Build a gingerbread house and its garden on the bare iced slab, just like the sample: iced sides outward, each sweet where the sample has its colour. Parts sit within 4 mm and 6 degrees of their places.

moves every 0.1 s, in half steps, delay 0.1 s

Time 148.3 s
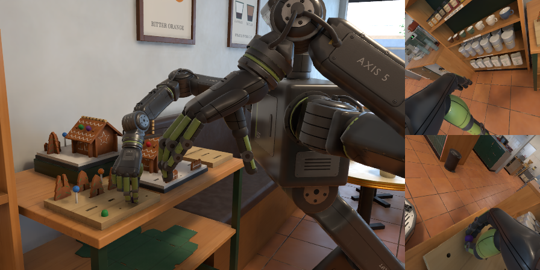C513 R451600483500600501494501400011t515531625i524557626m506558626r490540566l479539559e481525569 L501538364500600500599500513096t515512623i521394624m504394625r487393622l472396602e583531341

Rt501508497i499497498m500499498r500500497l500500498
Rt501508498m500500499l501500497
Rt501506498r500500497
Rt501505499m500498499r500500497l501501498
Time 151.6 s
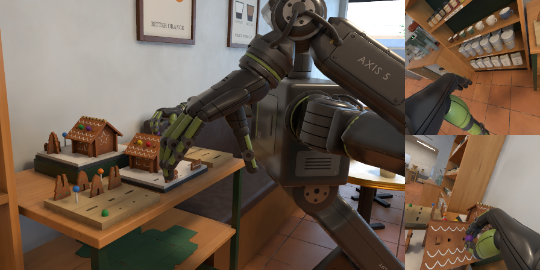C513 R459574580466577445423444470010t515533624i524557626m507559625r490541559l478540554e564554601 L502538364500600500599500513096t515512623i521394624m504394625r487393622l472396602e583531341

R496500497
hold
hold
R499500498
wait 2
R496500495499500498500
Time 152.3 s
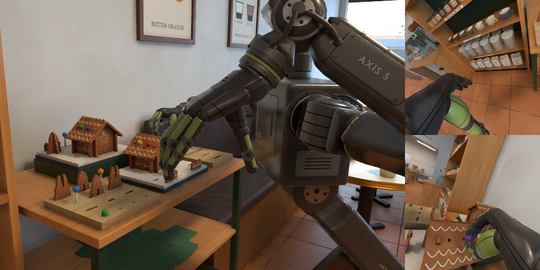C513 R459574580466577445423444470010t515533624i524557626m507559625r490541559l478540554e564554601 L502538364500600500599500513096t515512623i521394624m504394625r487393622l472396602e583531341

R492502493498498496500
R491504491
R494506492
R495506494
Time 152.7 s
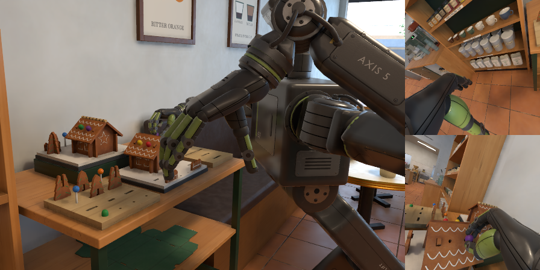C513 R458575578468577444422445469010t515533624i524557626m507559625r490541559l478540554e563553601 L502538364500600500599500513096t515512623i521394624m504394625r487393622l472396602e583531341

R496506495
R495506494
R495506494
R495506494
